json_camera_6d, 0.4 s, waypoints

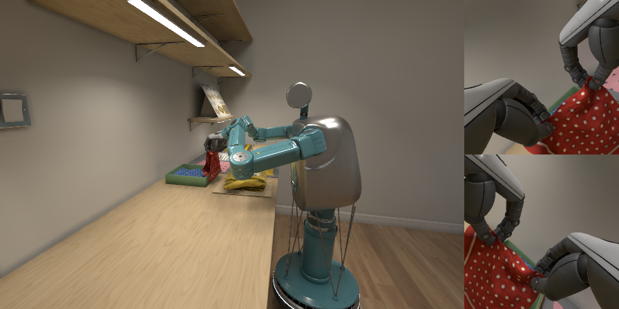R -87 -37 1337, -36 93 9, -93 -35 -4, 1, tips 15 42 123, 21 57 125, 4 58 125. L -109 -16 1239, -27 85 45, 87 42 -27, 2, tips 16 -41 123, 21 -58 124, 4 -59 124. Base. Camera 1220, 1 -98 -22
{"right": {"position": [-0.087, -0.037, 1.337], "rotation": [0.007, 0.094, -0.996, -0.934, -0.354, -0.040], "gripper": 0.001, "thumb": [0.015, 0.042, 0.123], "index": [0.021, 0.057, 0.125], "middle": [0.004, 0.058, 0.125]}, "left": {"position": [-0.109, -0.016, 1.239], "rotation": [0.415, -0.314, 0.854, 0.867, 0.420, -0.267], "gripper": 0.002, "thumb": [0.016, -0.041, 0.123], "index": [0.021, -0.058, 0.124], "middle": [0.004, -0.059, 0.124]}, "base": [0.000, 0.000, 0.000]}

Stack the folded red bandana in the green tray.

{"right": {"position": [-0.224, 0.020, 1.379], "rotation": [0.017, 0.092, -0.996, -0.933, -0.356, -0.049], "gripper": 0.000, "thumb": [0.017, 0.050, 0.120], "index": [0.021, 0.051, 0.122], "middle": [0.005, 0.055, 0.123]}, "left": {"position": [-0.245, 0.042, 1.282], "rotation": [0.401, -0.323, 0.857, 0.871, 0.424, -0.248], "gripper": 0.000, "thumb": [0.016, -0.048, 0.120], "index": [0.021, -0.053, 0.122], "middle": [0.004, -0.056, 0.123]}, "base": [0.000, 0.000, 0.000]}
